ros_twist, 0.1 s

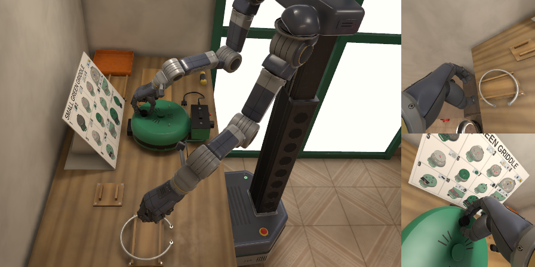R 508 -47 124, -1 1 -100, 96 -29 -1, 31, tips 15 24 124, 24 70 126, 6 70 125, -10 40 66, -22 39 59. L 500 504 208, 0 0 -100, -99 -16 0, 42, tips 15 -18 124, 23 -75 126, 6 -75 125, -10 -40 66, -21 -39 60. Base. Camera 548 1085 1092, -18 -70 -69, -98 17 8

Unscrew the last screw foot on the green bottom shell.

right_twist: {linear: {x: 0.000, y: 0.000, z: 0.000}, angular: {x: -0.02, y: 0.04, z: -2.03}}
right_gripper: {position: 0.031}
right_thumb: {thumb_x: 0.000, thumb_y: 0.000, thumb_z: 0.000}
right_index: {index_x: 0.000, index_y: 0.000, index_z: 0.000}
right_middle: {middle_x: 0.000, middle_y: 0.000, middle_z: 0.000}
right_ring: {ring_x: 0.000, ring_y: 0.000, ring_z: 0.000}
right_little: {little_x: 0.000, little_y: 0.000, little_z: 0.000}
left_twist: {linear: {x: 0.000, y: 0.000, z: 0.000}, angular: {x: 0.00, y: 0.00, z: 0.00}}
left_gripper: {position: 0.042}
left_thumb: {thumb_x: 0.000, thumb_y: 0.000, thumb_z: 0.000}
left_index: {index_x: 0.000, index_y: 0.000, index_z: 0.000}
left_middle: {middle_x: 0.000, middle_y: 0.000, middle_z: 0.000}
left_ring: {ring_x: 0.000, ring_y: 0.000, ring_z: 0.000}
left_little: {little_x: 0.000, little_y: 0.000, little_z: 0.000}
cmd_vel: {linear: {x: 0.000, y: 0.000}, angular: {z: 0.00}}
